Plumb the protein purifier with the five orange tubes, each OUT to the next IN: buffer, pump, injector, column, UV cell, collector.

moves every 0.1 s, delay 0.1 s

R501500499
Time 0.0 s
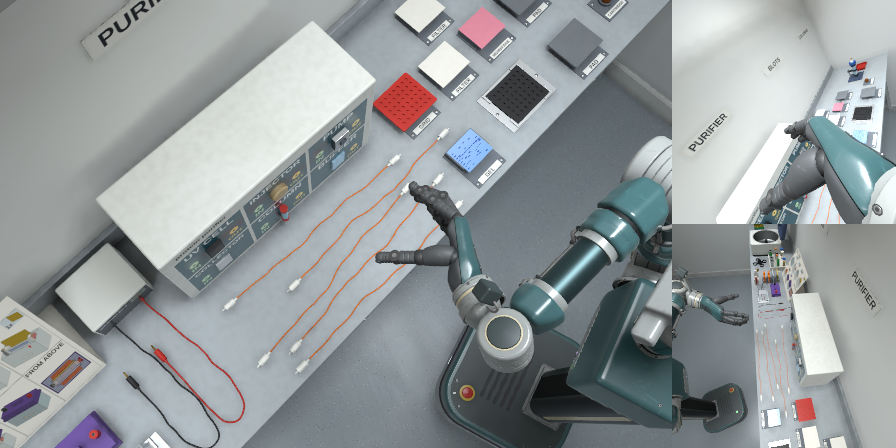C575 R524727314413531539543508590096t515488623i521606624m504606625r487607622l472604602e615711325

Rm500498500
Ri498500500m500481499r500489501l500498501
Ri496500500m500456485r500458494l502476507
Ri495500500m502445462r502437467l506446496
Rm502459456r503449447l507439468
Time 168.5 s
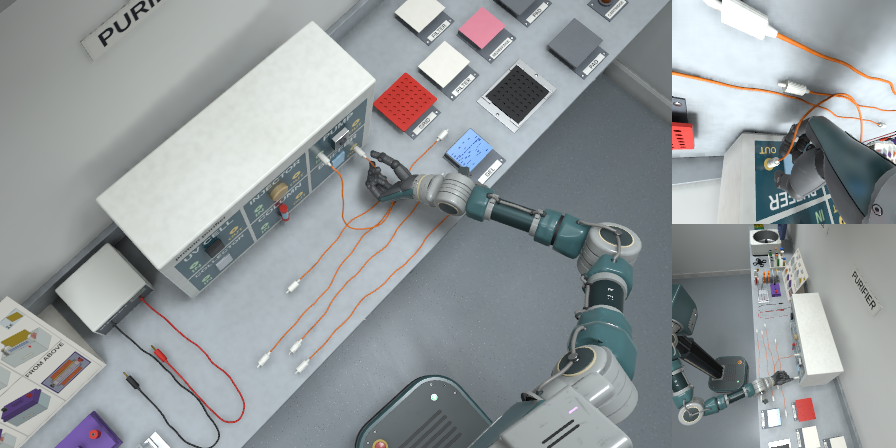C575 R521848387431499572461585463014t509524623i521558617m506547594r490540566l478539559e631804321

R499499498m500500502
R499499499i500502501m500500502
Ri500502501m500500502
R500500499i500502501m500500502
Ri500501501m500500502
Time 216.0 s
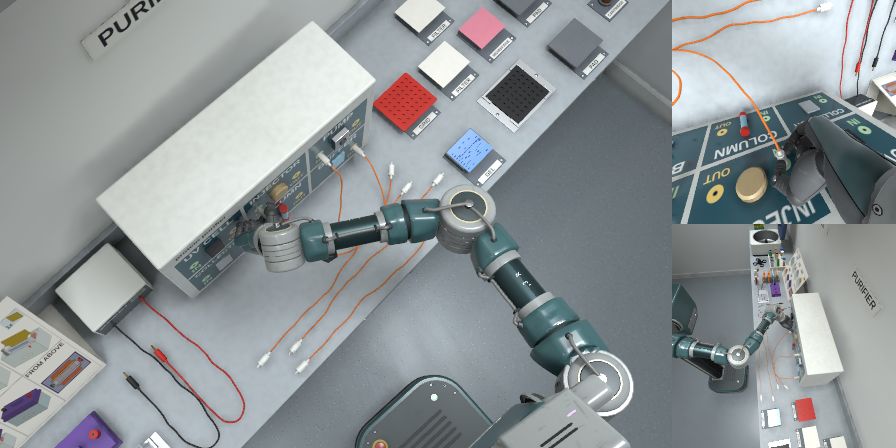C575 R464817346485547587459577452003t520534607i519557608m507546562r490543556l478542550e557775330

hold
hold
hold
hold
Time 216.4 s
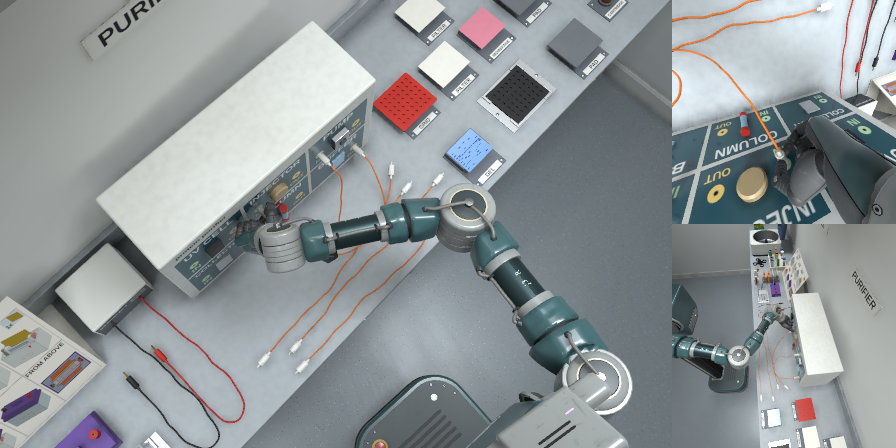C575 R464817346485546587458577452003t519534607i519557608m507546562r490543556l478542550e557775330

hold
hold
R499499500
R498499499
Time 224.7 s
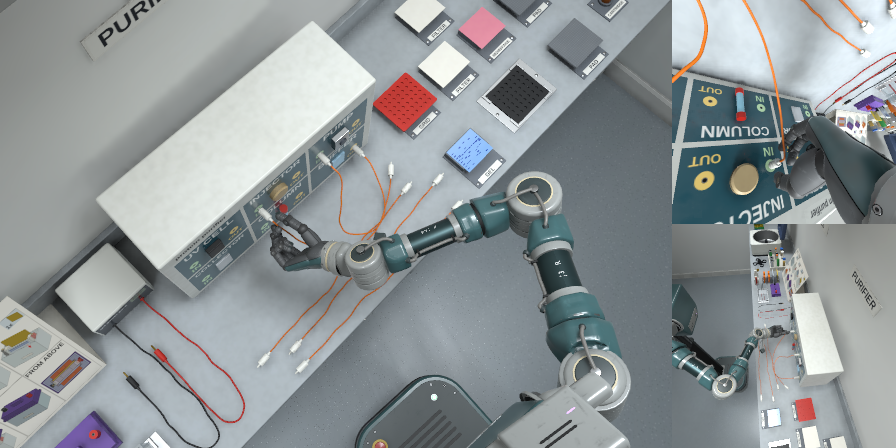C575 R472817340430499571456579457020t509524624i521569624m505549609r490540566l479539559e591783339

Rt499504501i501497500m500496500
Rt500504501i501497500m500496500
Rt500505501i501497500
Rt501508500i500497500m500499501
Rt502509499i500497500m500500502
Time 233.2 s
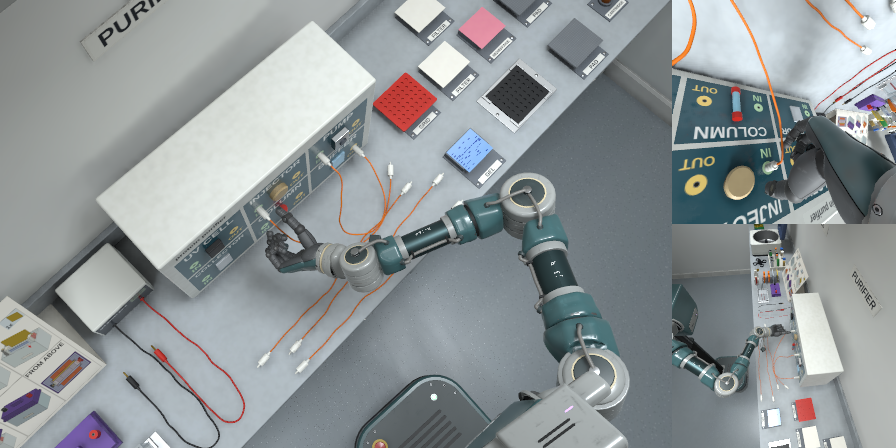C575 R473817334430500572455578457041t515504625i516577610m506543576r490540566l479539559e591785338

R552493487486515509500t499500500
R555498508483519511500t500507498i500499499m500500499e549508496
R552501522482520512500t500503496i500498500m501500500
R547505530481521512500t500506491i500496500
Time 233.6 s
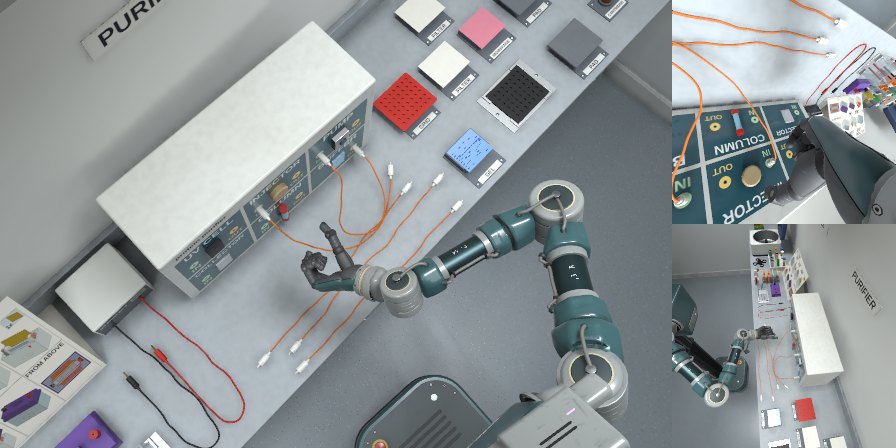C575 R496815332448509585436562454036t515507623i517572607m506544574r490540566l479539559e610789336

R543510532481521511500t501510484
R539513535481520511500t501511486
R537515538482520512500t501509491i500499500m499500500
R537517541482521512500t501508497
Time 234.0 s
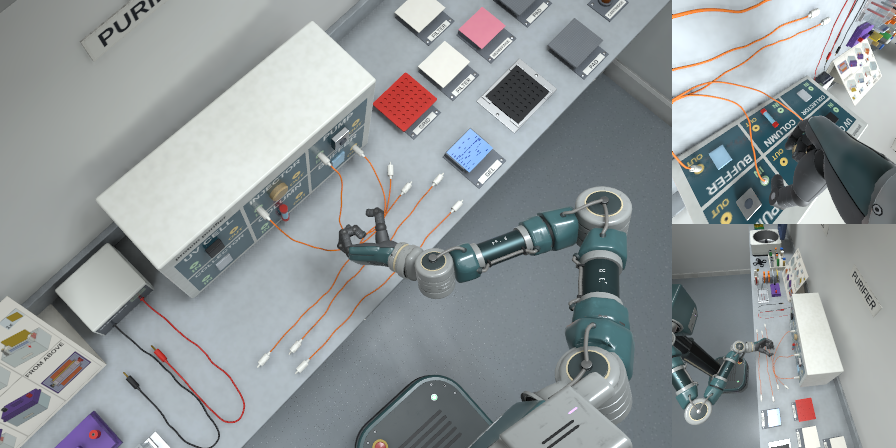C575 R515820348471528592415536462023t516518608i517568608m507544574r490540566l479539559e629787332

R535519541481521512500t501504499
R531524543482519511500e520490494
R525529545483518510500t500502500
R517536545486516509500t500502500i501496499m500500499r500500499l500500499
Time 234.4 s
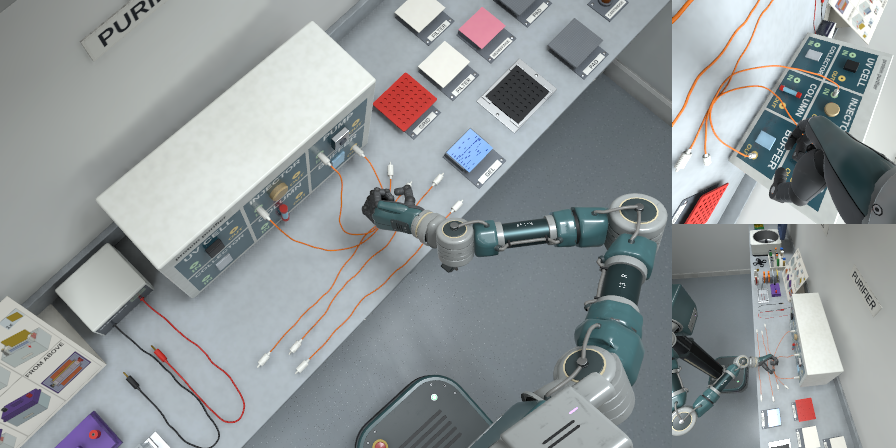C575 R528829364489547587403515480017t517523606i517568608m506544574r490540566l479539559e637785329

R510541543489513507500t500501500i500499500m501500500r500500501l500499500
R504543536492509505500t500502500i500498500r500499500
R501540527494506504500t500501500i499502500m500500501r500500501l500500501
R499534515497503502500
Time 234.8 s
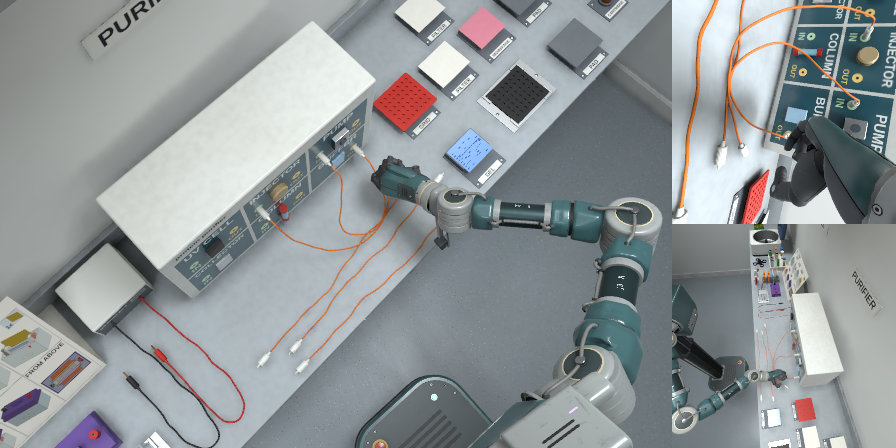C575 R534849385500563578400501500014t517526606i517566608m507544574r490540566l479538559e633792328

R498525507
R498514501
hold
R500499499
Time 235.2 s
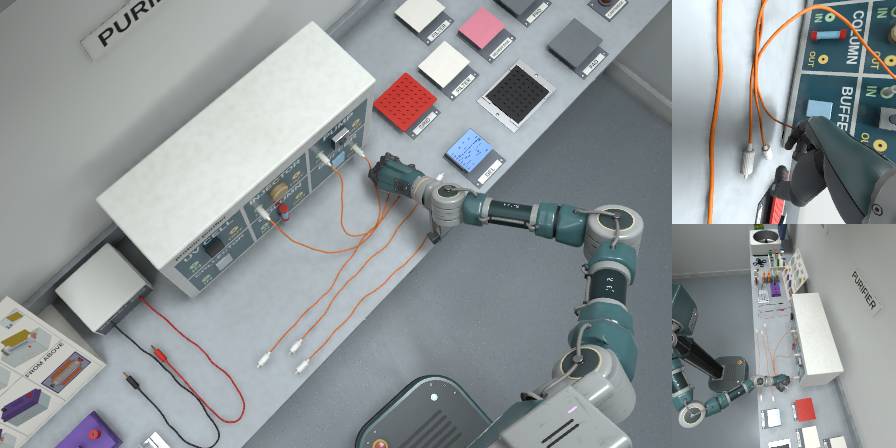C575 R533858388501565576400500501014t517526606i517568607m506543575r490540567l478539560e630796327

hold
hold
hold
hold
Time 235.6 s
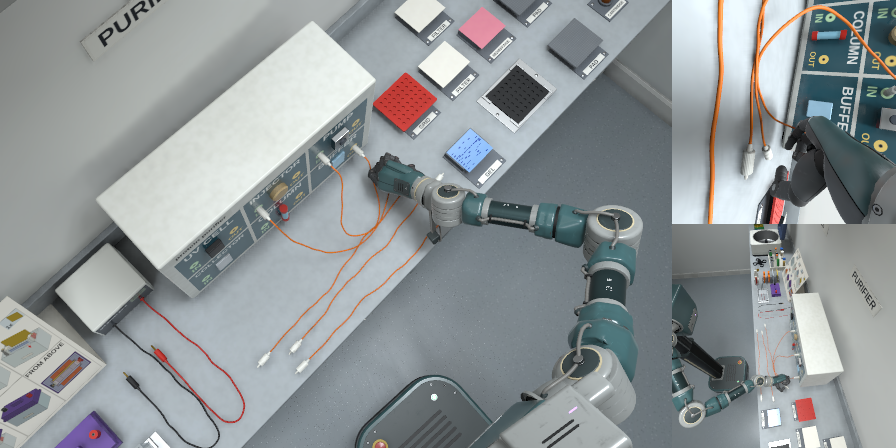C575 R533858388501564577400500501014t517526606i517568607m506543575r490540567l478539560e630796327

R499508498
R499516497500499500500
R499518496
R499514497
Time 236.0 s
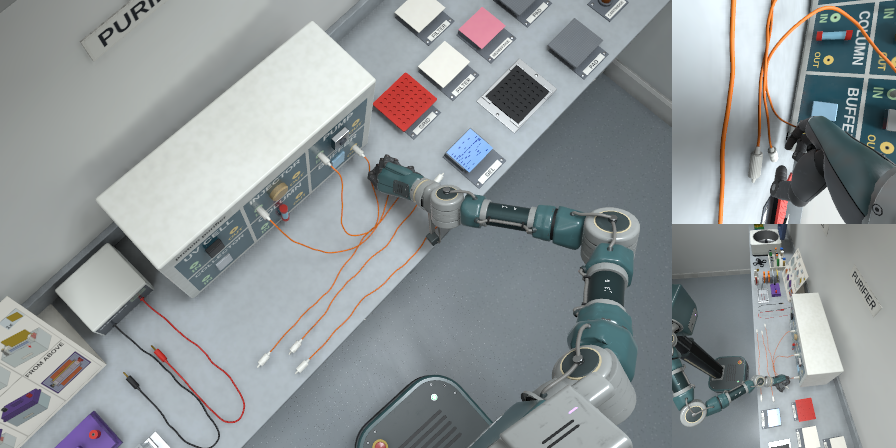C575 R533863388500564576400500500014t517526606i517568607m506543575r490540567l478539560e628799326

R500508498
hold
hold
hold
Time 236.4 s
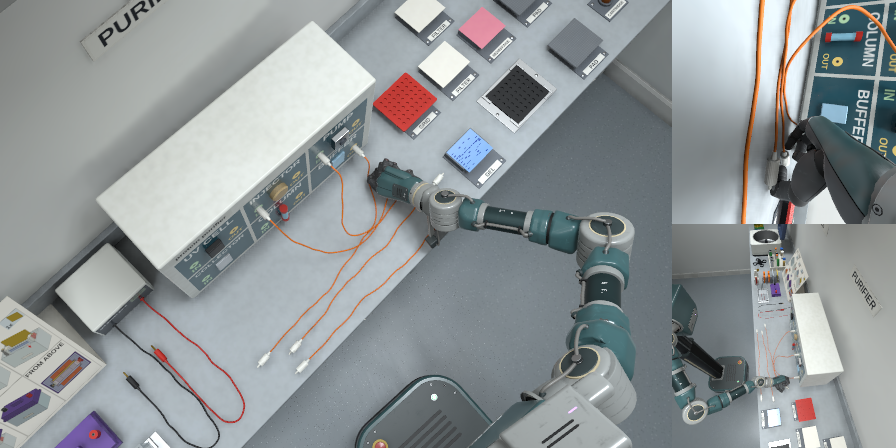C575 R533866388500564577400500500014t517526606i517568607m506543575r490540567l478539560e628801325

hold
hold
hold
Rt501505500i501495500
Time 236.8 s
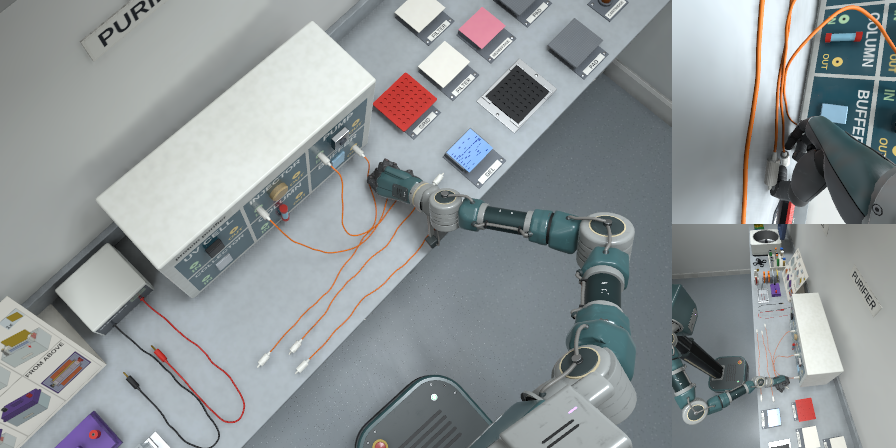C575 R533866388500564576400500500014t517526606i517568607m506543575r490540567l478539560e628801325

hold
hold
R500500499t500502500i500495500
hold
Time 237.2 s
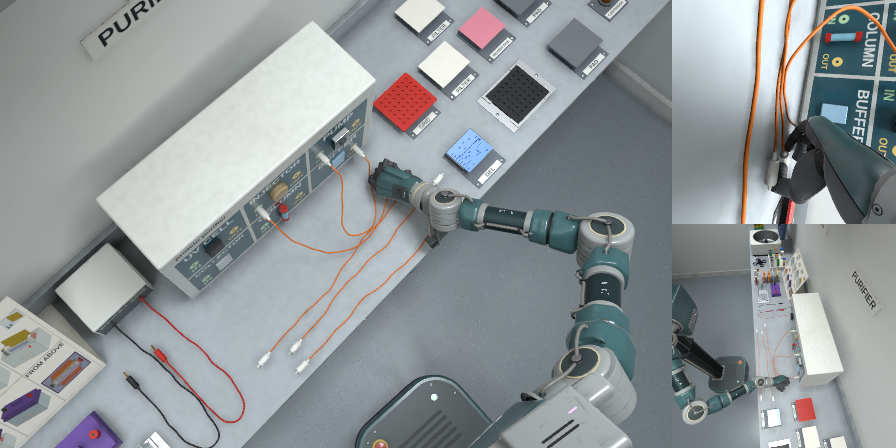C575 R533866388500564576400500500008t518531606i518563607m506543575r490540567l478539560e628800325

Rt500502500i500495500
Rt500503500i501495500
Ri501495500
Rt500501499i500498499m500500499r500500499
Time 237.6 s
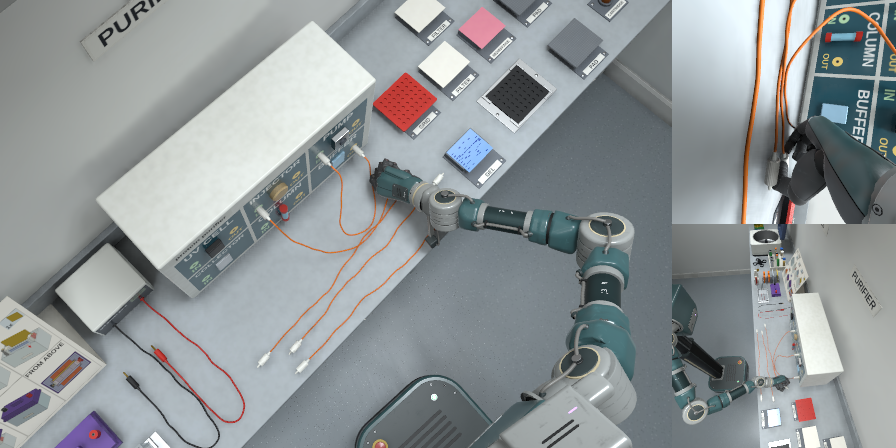C575 R533866388500564577400500500003t517533607i518559608m506543575r490540567l478539560e628801325

Rt501505497i501494497m500500497r500500497l501500498
R500500499t501510495i502491494
Ri502490495m500500497r500500497l501500497
Rm500500497r500500497
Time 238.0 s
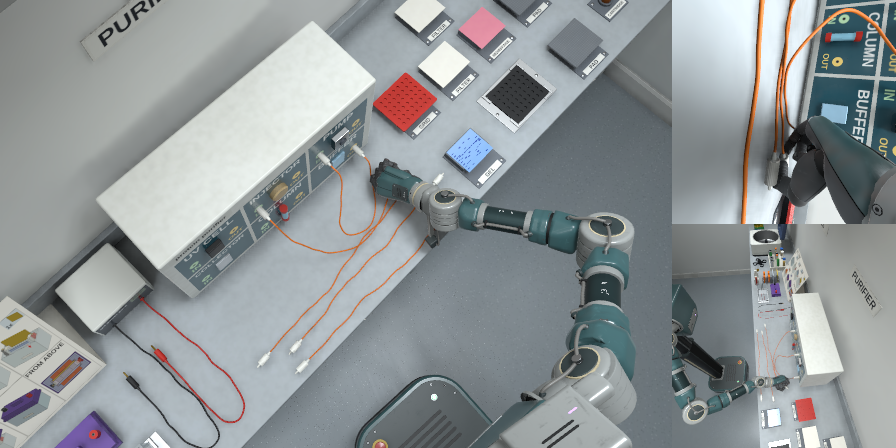C575 R533866388500564576400500500002t518533606i519558608m506544572r490540564l479539558e628801325

Rm500500497r500500497l501500497
Rm500500497r500500497
Rt501510495m500500497r500500497l500500498
Rm500500497l500500498
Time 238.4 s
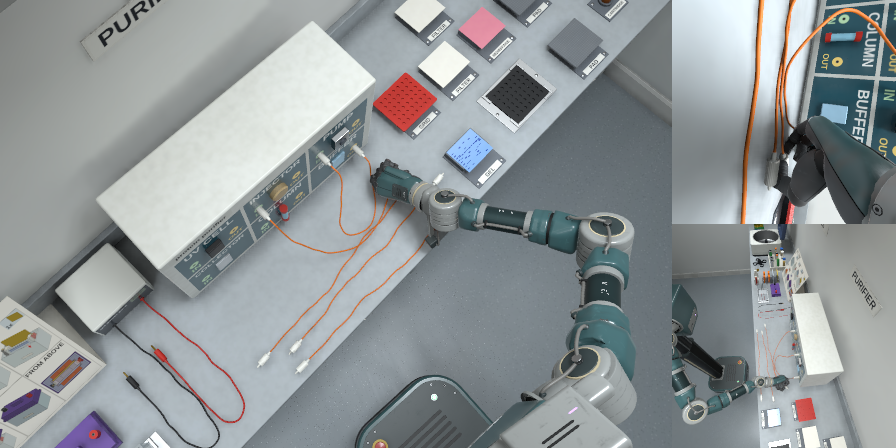C575 R533866388500564576400500500002t518533606i519558608m506544568r490540560l479539555e628801325

Rm500500497r500501497l500500498
hold
Rm500501498l500501498
hold
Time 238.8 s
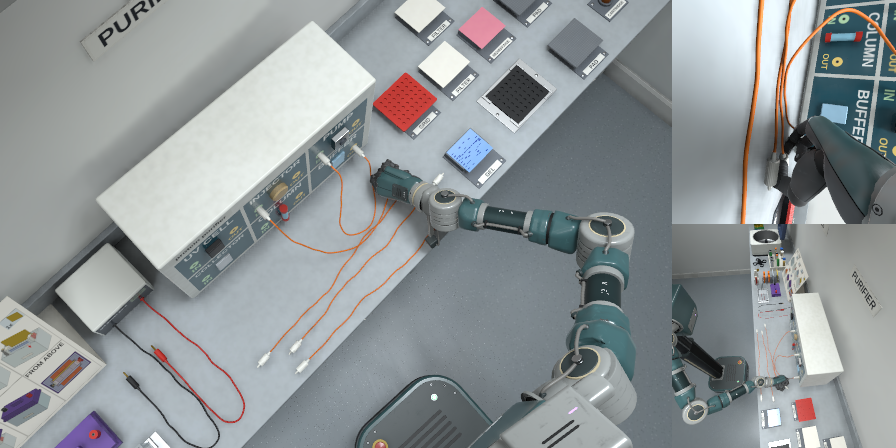C575 R533866388500564576400500500003t518534606i519558608m506545563r490541557l478540552e628801325

Rm500501498r499501499l500501499
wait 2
R500491498t502516491i503484490m500500501r500501500l500501500
R500480498500500501500t503524484i505477483
R501466498499497503500t502522487i504480486m500500501r500501499
R503458496498493505500t502518490i503483489m500501498r500501498l500501499
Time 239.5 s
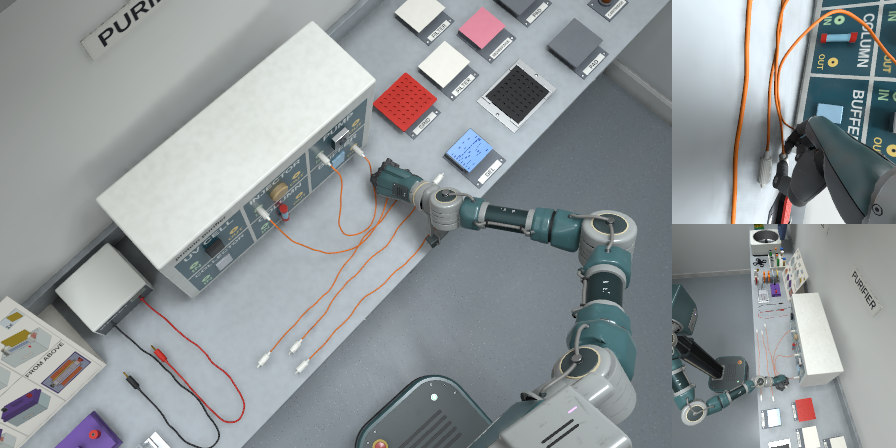C575 R533860387499565576400499500003t518534606i519558608m506545564r490542557l478541552e631796327

R503456493497487509500t502515492i503486491
R503459490495481513500t502517490i503483489m500500499r500501499
R503462490494479515500t502520488i504481487
R501464492494479516500t503522486i505479485
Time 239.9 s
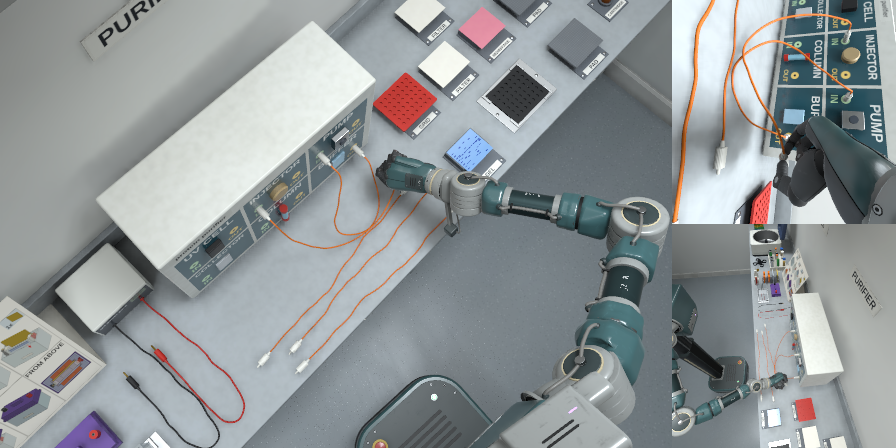C575 R533845384478567571403487482003t518534607i518558609m506546562r490543555l478542550e639784328

R498465494494478516500t503524484i505477483
R494465496494478515500t504526482i506475481
R487464499494478515500
R480465502494479514500i506476480
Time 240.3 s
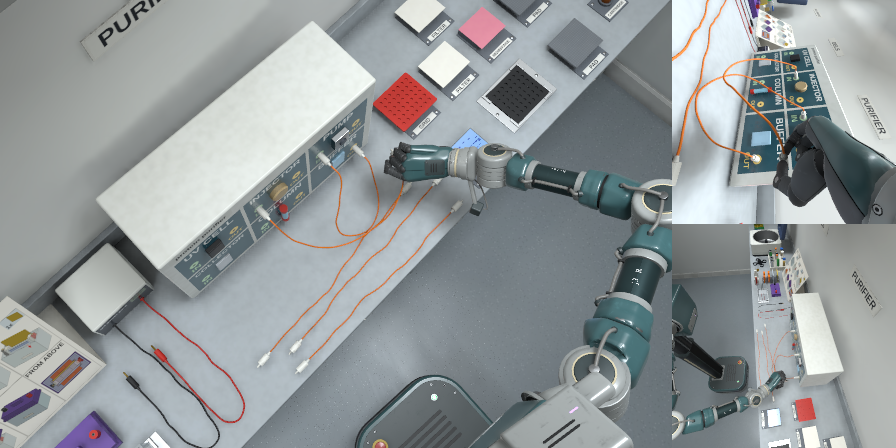C575 R530827381439561550421460453003t518534607i518557609m506545562r490543555l478542550e639769332

R475473510495483510500
R473482516497489507500t503525482i506477481
R476491517t502521486i505480485m500500499
R483496513500499501500t501517490i503484489m500501498r500501499l500501499
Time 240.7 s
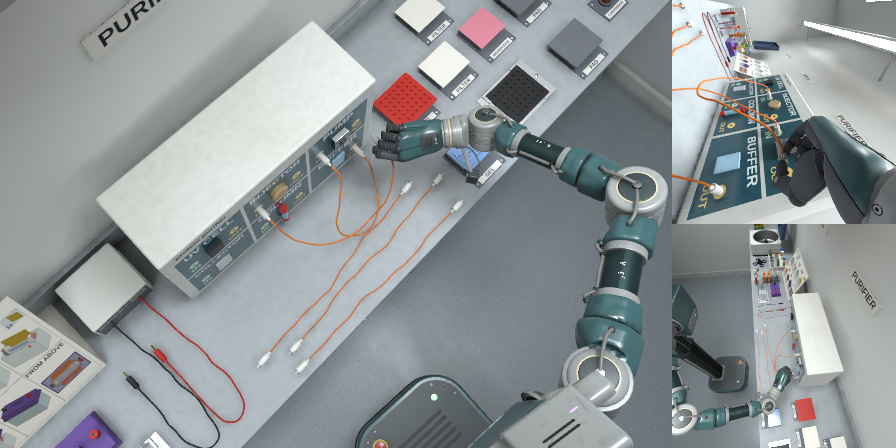C575 R519817386422554531440447440003t518534607i518557609m506545562r490543555l478542550e625771338

R492498507t501513492i503487491m500501499l500500499
hold
Rm500499501r500500501l501499501
hold
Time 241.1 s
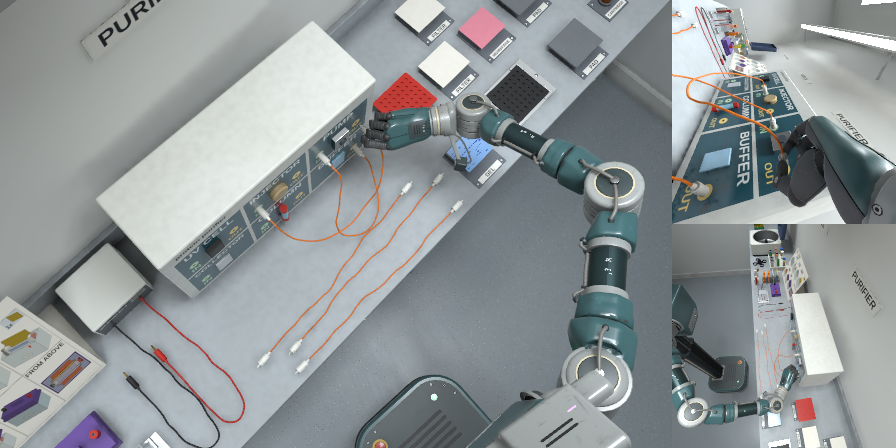C575 R516816389422554531440447440003t518534607i518557609m506546561r490544554l477542550e622772339

hold
hold
hold
hold
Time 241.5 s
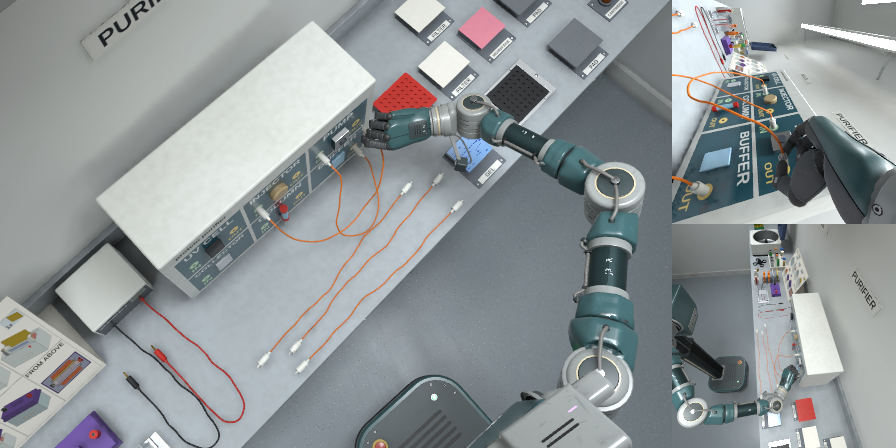C575 R516817389422554531440447440003t518533607i518557609m506545562r490544556l478542551e622772339

hold
R500499497
hold
hold
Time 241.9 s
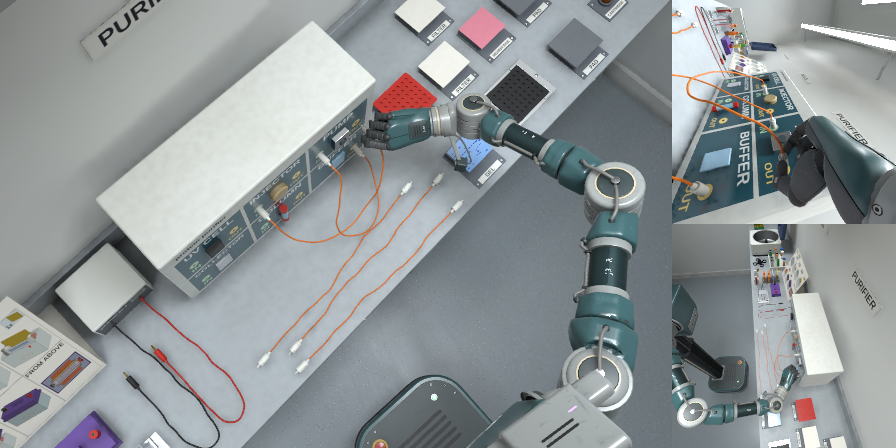C575 R516817389422554531440447440003t518533607i518557609m506545562r490544556l478542551e622772339

hold
R498499500500498500500
R496499501499496499500
R495500502499496499500
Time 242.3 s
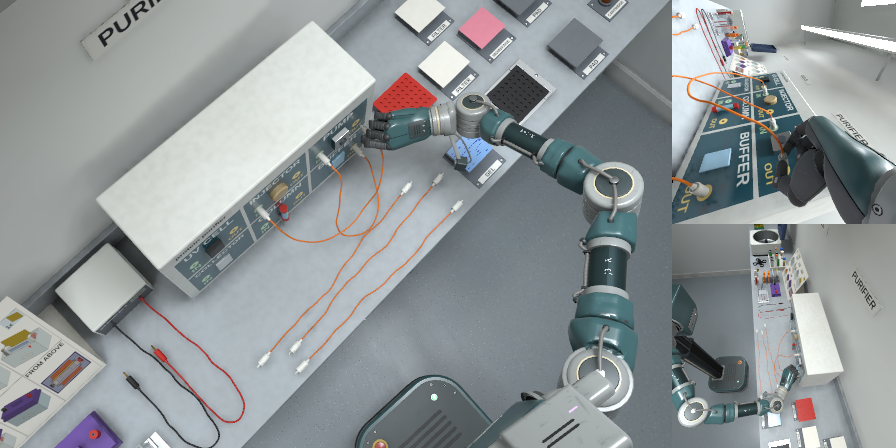C575 R515817390421554528441447439003t518533607i518557609m506545562r490544556l478542551e620772339

R495500502499497499500
R496499502
R497499501
R498499500
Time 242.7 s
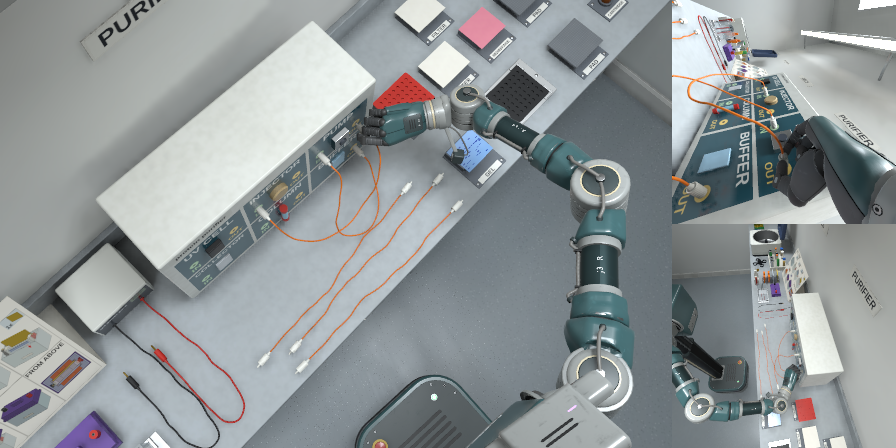C575 R513817391421555526443447438003t518533607i518557609m506545562r490544556l478542551e616772340

R499499500
R499499500
Rt501516491i503485490m500500501r500499500
Rt501519489i504482488
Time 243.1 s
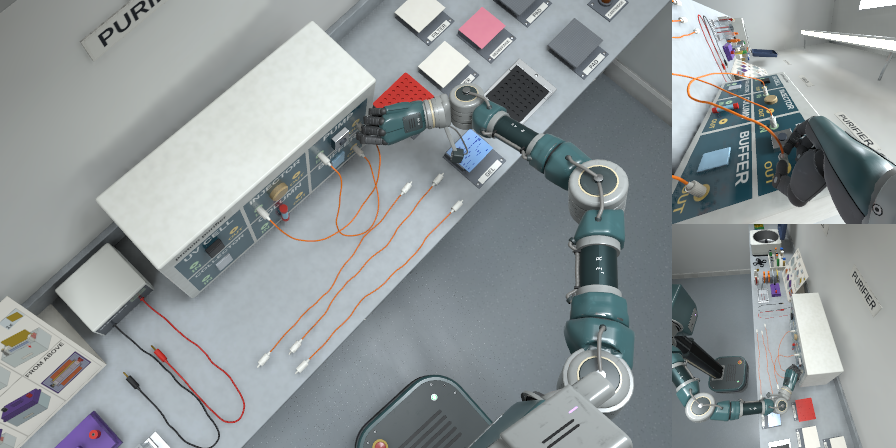C575 R513817391421555526443447438003t518533607i519557608m506545562r490544556l478542551e615772340

Rt501521487i504480486
Rt502523485i505478484
Rt503526483i506476482
Rt503527482i506476481
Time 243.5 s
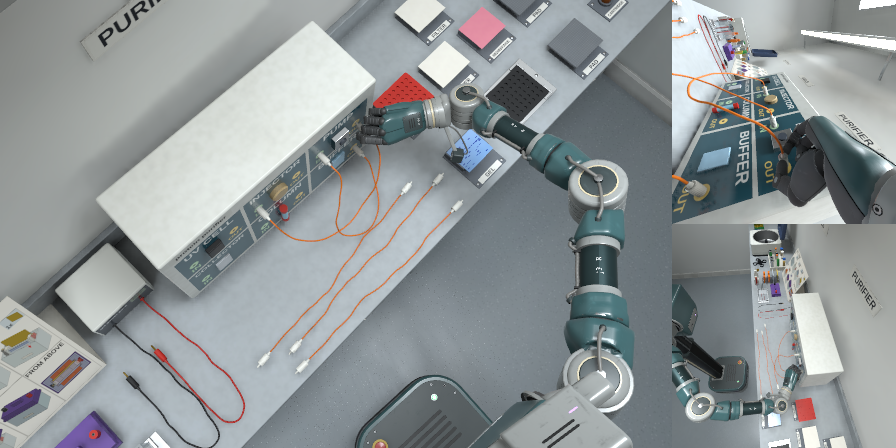C575 R513817391421555526443447438003t518534607i518557609m506545563r490543556l478542551e615772340

hold
hold
R496500504
R493500507
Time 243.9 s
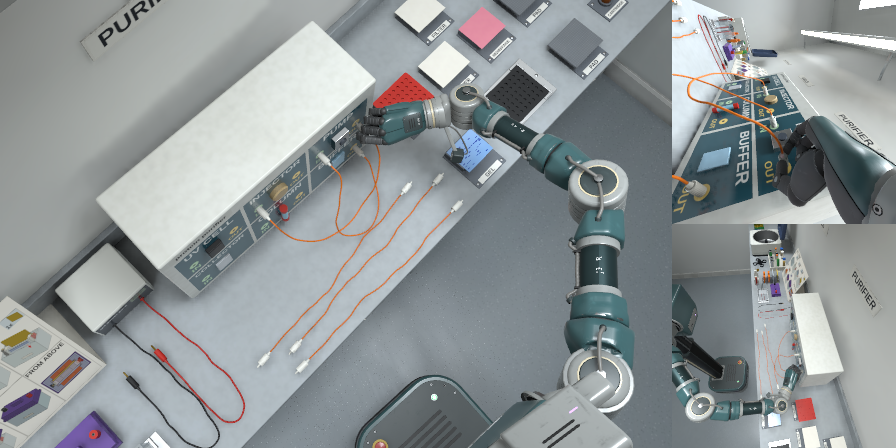C575 R513817392421555525443447438002t518534607i518558609m506545563r490543556l478542551e614772340

hold
R495500505
hold
hold
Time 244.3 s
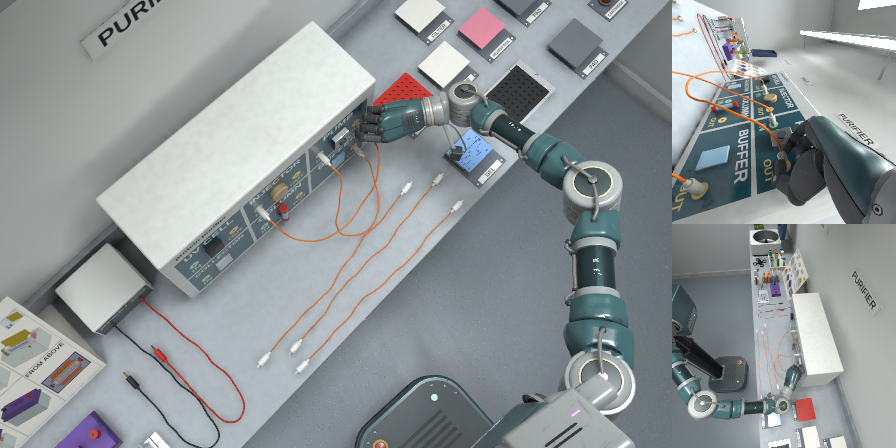C575 R513817392421555525443447438002t520534607i518558608m506545563r490543556l478542551e612773341

R497500501
R499500499
hold
hold
hold
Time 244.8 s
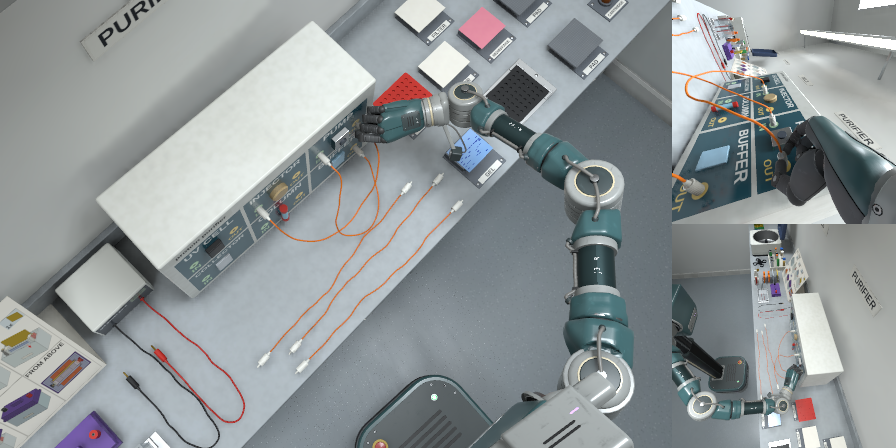C575 R512817392421555526443447438002t520534607i518557608m506545563r490543556l478542551e613773341

hold
hold
Rt500526481
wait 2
R500500499t499515492i503486492
R500499498t500499500i500499500
Ri500501500
R501499498t500498500i500502500
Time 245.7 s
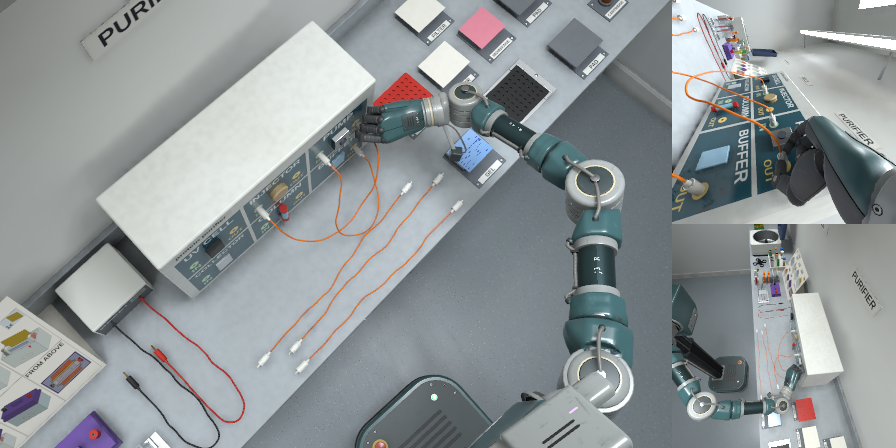C575 R513817392421555526443447438003t520533607i518558609m506545563r490543556l478542551e614773340

R502500496t500498500i500502500
R503500494502501501500t500497500i500503500
R506501491507504504500t499495499i499506499m500499504r500499504l500499503
R509502489513508507500t498498499i499505499m500499506
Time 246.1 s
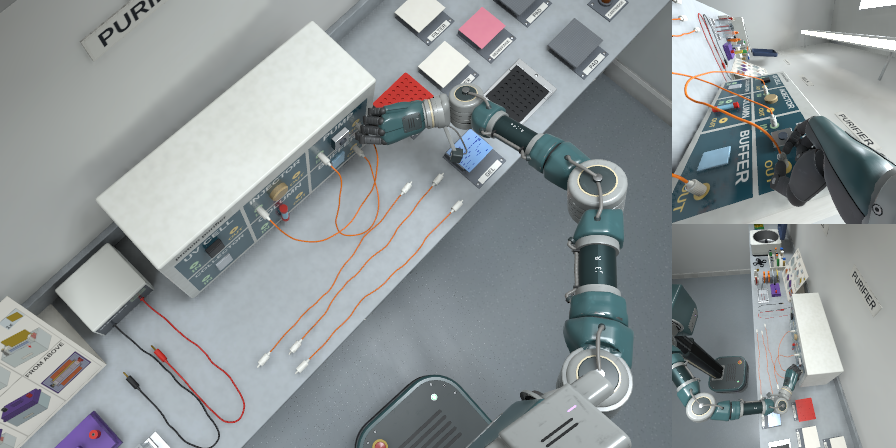C575 R513817391420554528442447437008t520530607i518561609m506545563r490543556l478542551e618773339

R511502488519511510500m500500506r500498507l501498506
R510502488523513512500m500500506l500499504
R508503488524514513500m500500505r499501503l500500503
R507503489523514513500m500499504r500500502l500500502
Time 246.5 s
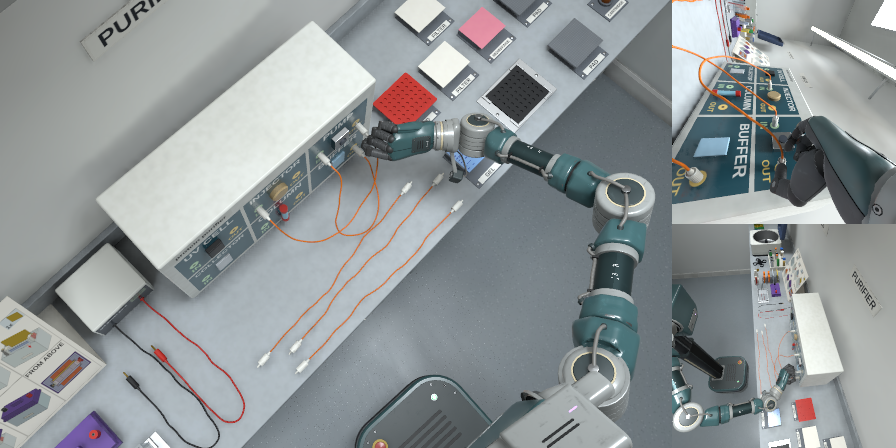C575 R517817388421534551439455434011t518529606i517565608m506544570r490541563l478540556e629778335

R506503491521513511500i500499500m500500502r500500502
R505502493518510509500m500500502
R503500495511506505500m500500501r500499501l501500501
Rr500499501
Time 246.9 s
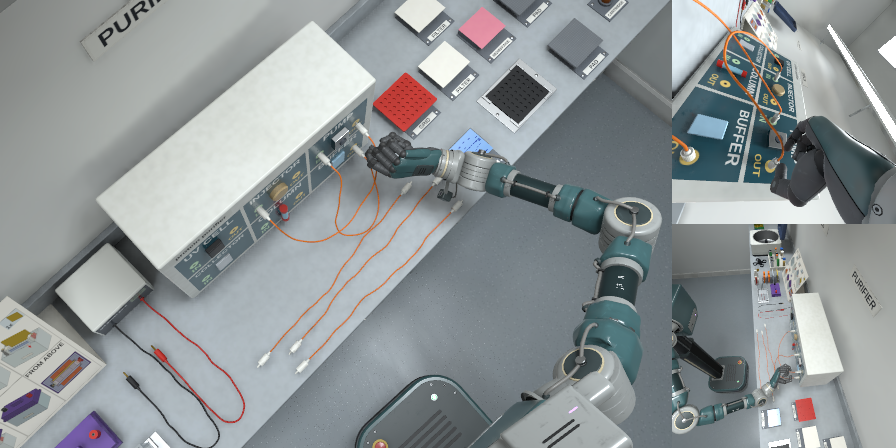C575 R521817385430501571433465435010t518529606i517565608m506544574r490541565l478540558e635791327

hold
hold
Rt498504504i502497501m499498501l500499501
Rm499501504
Rt498504504i501497501
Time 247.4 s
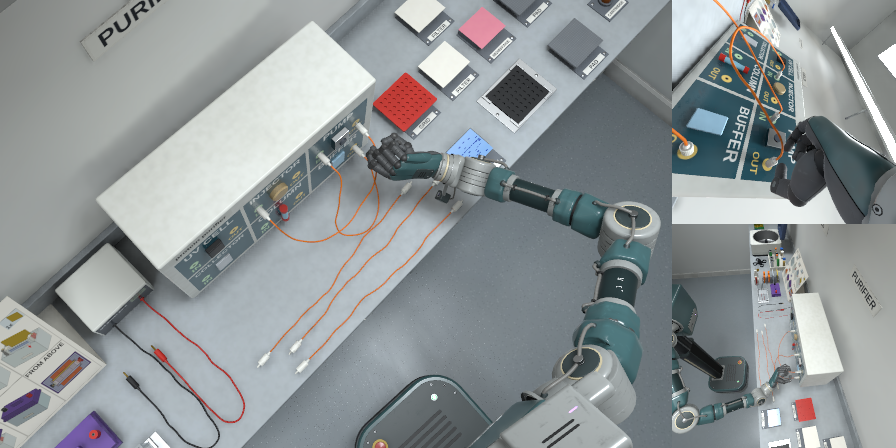C575 R521817386431500572432466435007t517531608i519563609m506542575r490540566l479539559e635791327

Rt498503504i501497501m500501504
Ri501497501m500502504
Rt498500504i501497501m500502504
Rt498499504i501497501m500502504
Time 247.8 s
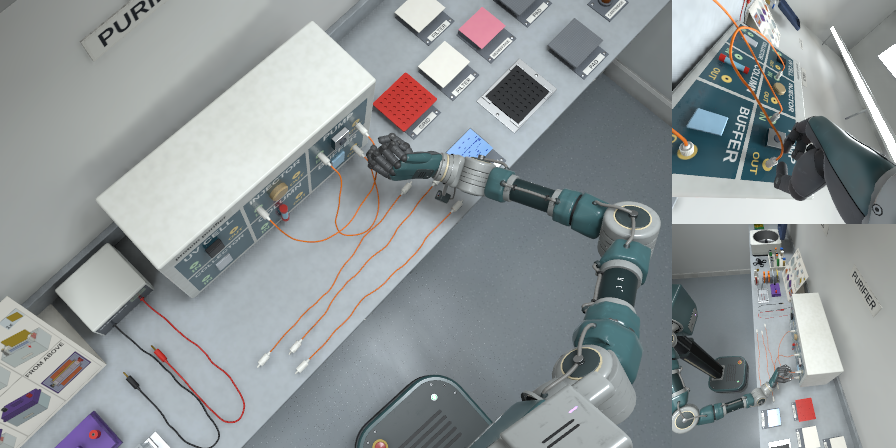C575 R521817386430500572433466435003t515534613i520559610m506545580r490540566l479539560e635791327

Rt498498503i501497500m500502504
Rt498498503i500497501m500502504
Ri500497500m500502504
Rt499498502i500498501m500501503
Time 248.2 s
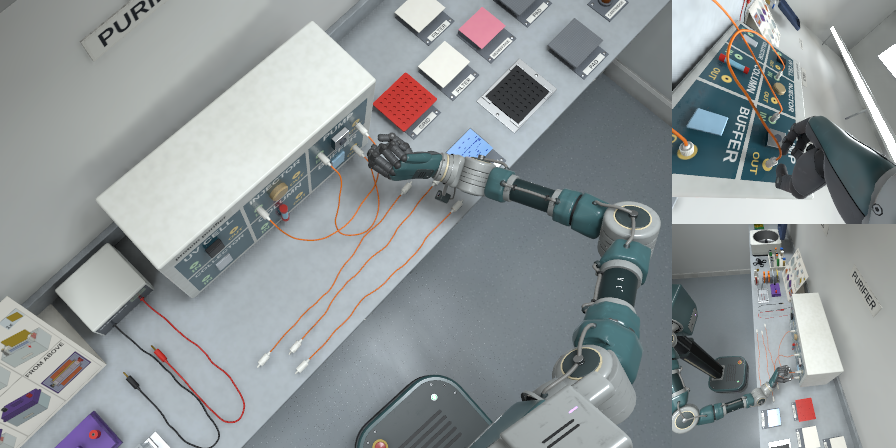C575 R521817385430500572433466435005t512532617i521556611m506547585r490540566l479539560e635791327

Rt499498502i500499501m500500502
Rm500499502
Rt499499502i500501502m500499502
Rt499499502m500500502
R499500499t499499501i500501502m500500502
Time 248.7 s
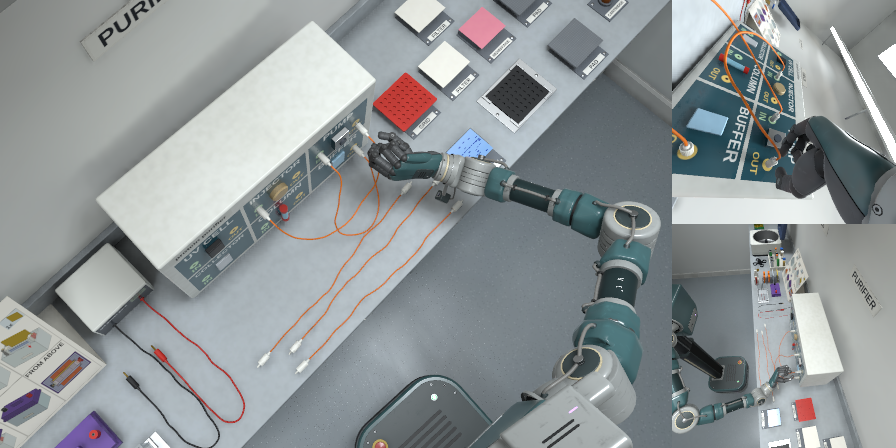C575 R521817385430500572433466435007t511529620i521555613m506547589r490540566l479539560e635791327

Rt499499501i500501502m500500502
Rt499498501i500502502m500500502
Rt499497502i500502502m500500502
R499500499t499496502i500502502m500500502
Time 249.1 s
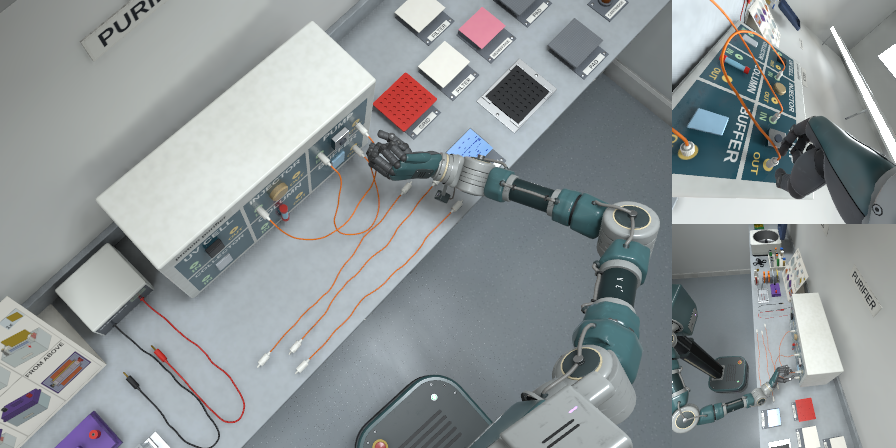C575 R521817386430500572433466435010t509527622i521557616m506547592r490540566l479539560e635791327

Rm500500502
Rt500498501i500502502m500500502
R499499498m500500502
R498499498i500502501m500500502
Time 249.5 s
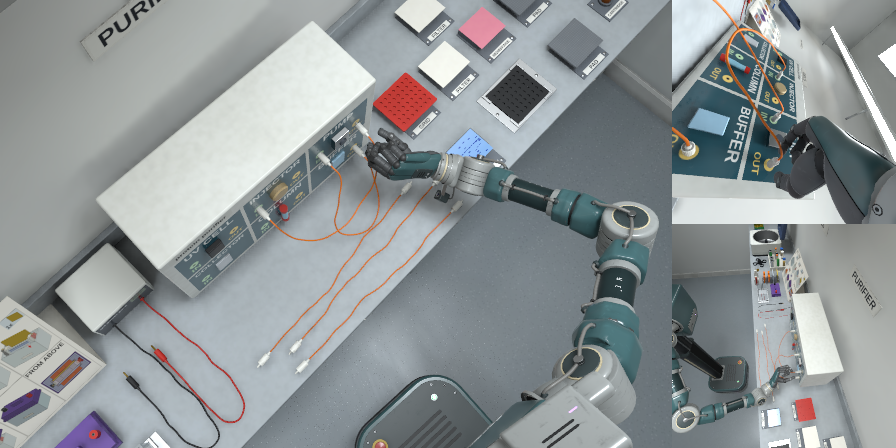C575 R520818386430500572432466435015t509524624i521560618m506547595r490540566l479539560e634791327

Ri500502502m500500502
R499500499m500500502
Rm500500502
Ri500502502m500500502
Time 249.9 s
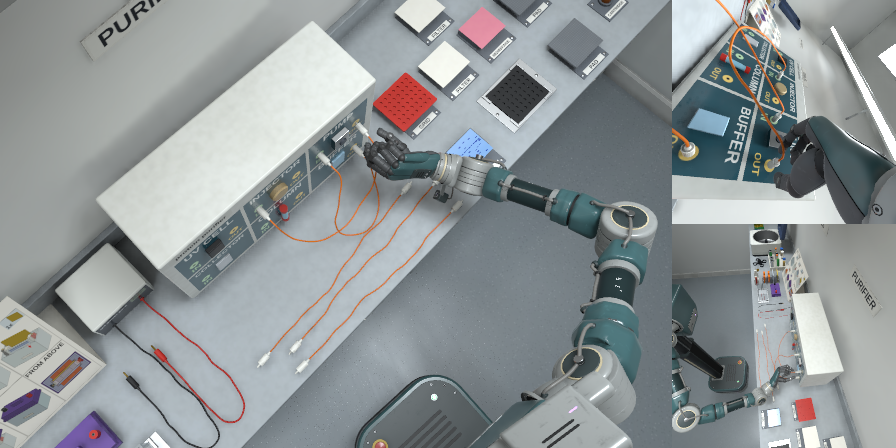C575 R520818386431500572432466435016t509523624i521562620m506547597r490540566l479539560e634792328

R499499499m500500502
Ri500502502m500500502
R499500499i500503502m500500502
Rm500500502
Ri500503501m500500502
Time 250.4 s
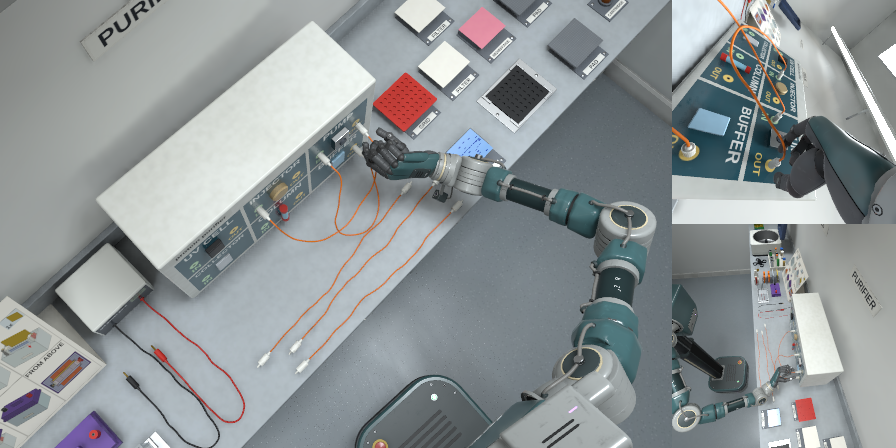C575 R520818386431500572432466435017t509523624i521565623m505547600r490540566l479539560e634792328

R499499498i500503501m500500502
Rm500500502
Ri500502501m500501502
Ri500502501m500501502
